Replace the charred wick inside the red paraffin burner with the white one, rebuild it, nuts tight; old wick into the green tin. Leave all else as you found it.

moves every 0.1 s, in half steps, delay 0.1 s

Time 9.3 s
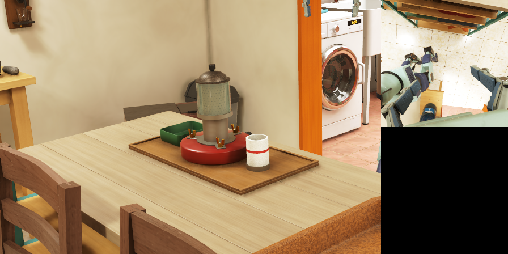C517 R607565733500600501413500549138e695487738

hold
B501499499
B503495495
B507490491
B510485486
B513481482
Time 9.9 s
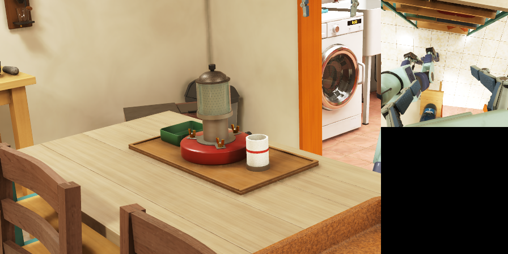C517 R605564734500600501413500550138e693487738

B516476478
B518472475
B520470472
B522467469
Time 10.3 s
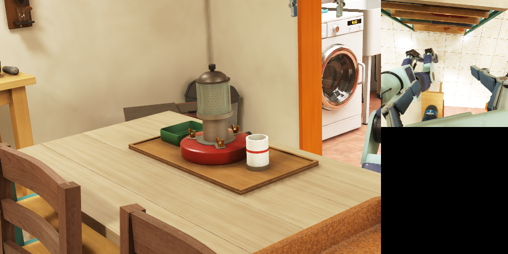C517 R595564739500600501417500556138e683487737

B523465467
B523464466
B524463465
B524463466
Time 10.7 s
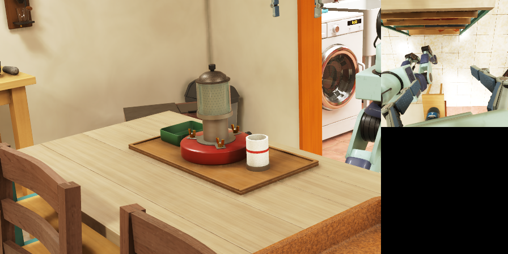C517 R581564747500600501423500564138e667487736

B524463466
B524464466
B523466468
B521468471
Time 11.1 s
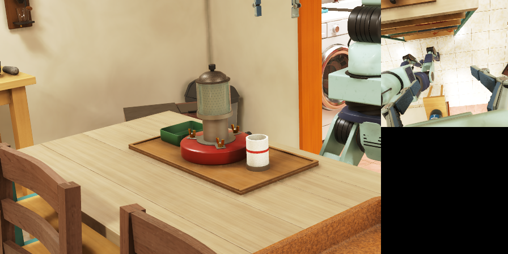C517 R566565756500600500430500571138e651487737

B518471474
B516476477
B513480481
B511484485
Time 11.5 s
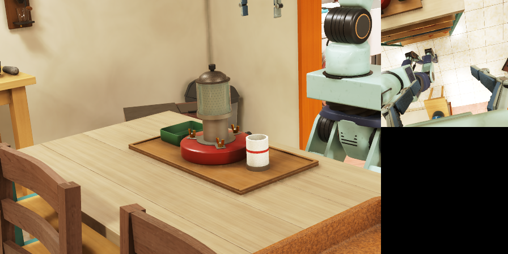C517 R555565765501600500436500577138e639487739

B508489490
B504494494
hold
hold
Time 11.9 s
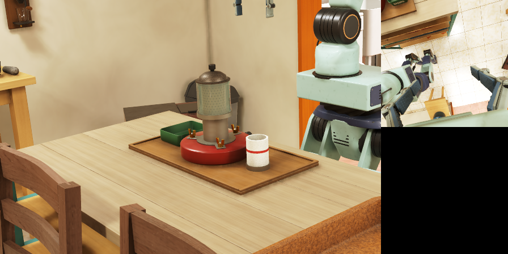C517 R551565769501600500439500579138e633487740

hold
hold
hold
R490498482500500500460
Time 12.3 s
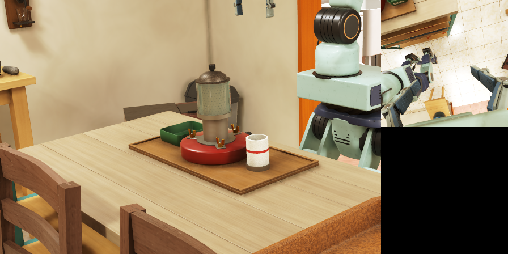C517 R551565769501600501439500579138e633487740

R476498460500500500460
R461496436500500500460
R452494420500500500460
R449494407500500500460
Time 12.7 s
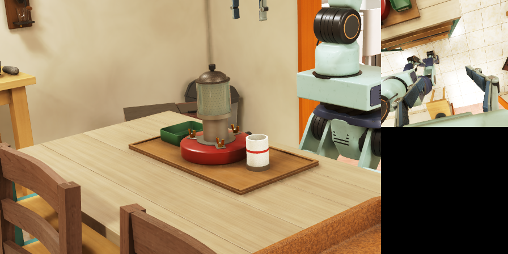C517 R545564759500600501439500579112e630486738

R450496401500500500460
R454496403498500501460
R454496400497500500464
R458496399
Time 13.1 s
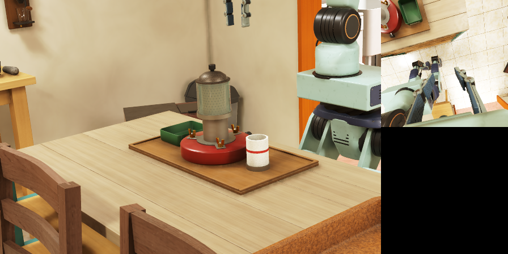C517 R533563738501600501439500579054e621482732

R461496396498500501500
R466496395
R468496395
R470496394
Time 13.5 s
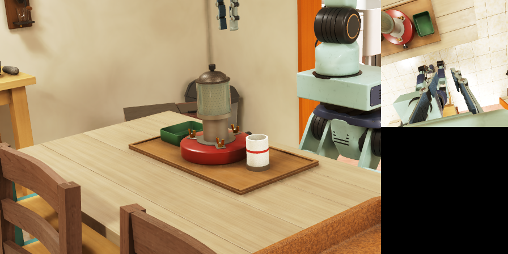C517 R525562716501600501439499579040e612479724

R473496394
R474498393
R477498393
R481498392497500500500
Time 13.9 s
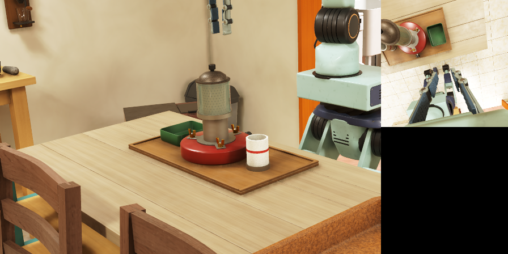C517 R518561692500600501439499579040e603478714

R483498391
R486498391
R487498393
R489498391
